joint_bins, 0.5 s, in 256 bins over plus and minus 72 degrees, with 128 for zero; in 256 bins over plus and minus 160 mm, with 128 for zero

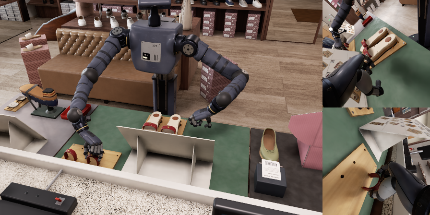R joints 65 11 -63 35 96 -52 -99, 731 -66 51, 46 4 -89, -8 100 0, 32, tips 15 14 124, 16 78 125, 6 44 69, -10 40 61, -21 40 55. L joints -2 64 3 104 100 -86 -74, 385 374 99, 0 0 -100, -8 100 0, 27, tips 17 -18 106, 16 -77 107, 6 -43 74, -10 -40 66, -21 -39 59. Torso joints 733. Camera 1548 599 988, -78 -30 -55, -34 94 -1

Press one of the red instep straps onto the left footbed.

137 137 121 147 128 124 146 46 128 128 128 128 128 128 128 128 125 128 128 126 127 129 125 128 128 128 128 128 128 128 73 128 128 128 128 128 128 128 128 128 128 128 128 128 128 128 128
